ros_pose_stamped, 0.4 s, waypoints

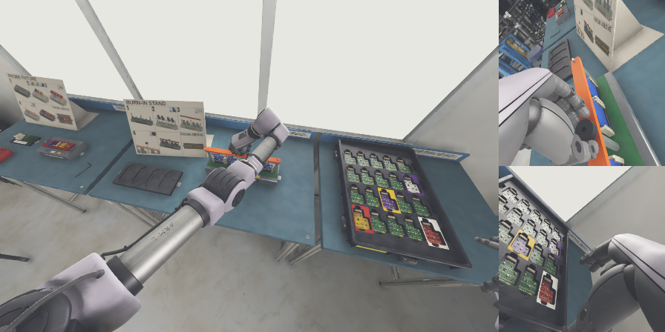R 594 -448 250, 30 -21 -93, 95 12 28, 96, tips 15 -12 123, 26 105 124, 5 106 125, -16 106 122, -40 102 103. L 642 348 163, 0 -1 -100, 49 -87 0, 30, tips 15 -24 124, 23 -70 125, 5 -69 125, -11 -40 66, -27 -37 59. Base. Camera 223 40 744, 51 32 -80, 53 -85 0
right_pose: {position: {x: 0.5937, y: -0.4480, z: 0.2501}, orientation: {x: 0.664, y: 0.724, z: 0.027, w: 0.185}}
right_gripper: {position: 0.0960}
right_thumb: {thumb_x: 0.0150, thumb_y: -0.0121, thumb_z: 0.1231}
right_index: {index_x: 0.0259, index_y: 0.1054, index_z: 0.1244}
right_middle: {middle_x: 0.0050, middle_y: 0.1063, middle_z: 0.1253}
right_ring: {ring_x: -0.0161, ring_y: 0.1062, ring_z: 0.1217}
right_little: {little_x: -0.0397, little_y: 0.1020, little_z: 0.1032}
left_pose: {position: {x: 0.6417, y: 0.3475, z: 0.1625}, orientation: {x: 0.968, y: 0.252, z: -0.001, w: 0.003}}
left_gripper: {position: 0.0305}
left_thumb: {thumb_x: 0.0150, thumb_y: -0.0240, thumb_z: 0.1243}
left_index: {index_x: 0.0225, index_y: -0.0697, index_z: 0.1252}
left_middle: {middle_x: 0.0050, middle_y: -0.0693, middle_z: 0.1247}
left_ring: {ring_x: -0.0113, ring_y: -0.0402, ring_z: 0.0659}
left_little: {little_x: -0.0270, little_y: -0.0372, little_z: 0.0592}
base: {forward: 0.0000, left: 0.0000, turn_left: 0.000}

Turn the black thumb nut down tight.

right_pose: {position: {x: 0.5934, y: -0.4482, z: 0.2501}, orientation: {x: 0.664, y: 0.724, z: 0.027, w: 0.185}}
right_thumb: {thumb_x: 0.0150, thumb_y: -0.0120, thumb_z: 0.1231}
left_pose: {position: {x: 0.6421, y: 0.3470, z: 0.1610}, orientation: {x: 0.969, y: 0.247, z: -0.001, w: 0.003}}
left_gripper: {position: 0.0226}
left_thumb: {thumb_x: 0.0149, thumb_y: -0.0290, thumb_z: 0.1243}
left_index: {index_x: 0.0225, index_y: -0.0647, index_z: 0.1252}
left_middle: {middle_x: 0.0050, middle_y: -0.0643, middle_z: 0.1247}
left_ring: {ring_x: -0.0115, ring_y: -0.0402, ring_z: 0.0660}
left_little: {little_x: -0.0273, little_y: -0.0376, little_z: 0.0587}
base: {forward: 0.0000, left: 0.0001, turn_left: 0.000}
